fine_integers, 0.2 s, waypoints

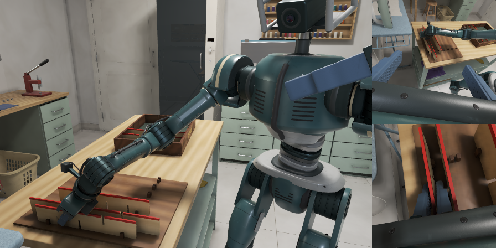R 614 -373 32, 30 -53 -79, -87 -49 0, 11. L 504 204 472, 6 -89 -46, -100 -7 0, 110. Base. Camera 837 310 523, -69 -65 -31, -69 72 0
61358,-37272,3222,23373,-13605,7921,1086,50413,20396,47240,16121,-14993,9821,11000,0,0,0

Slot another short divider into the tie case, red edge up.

61361,-37272,3232,23377,-13611,7918,0,50416,20391,47237,16121,-14993,9820,11000,4,-2,2
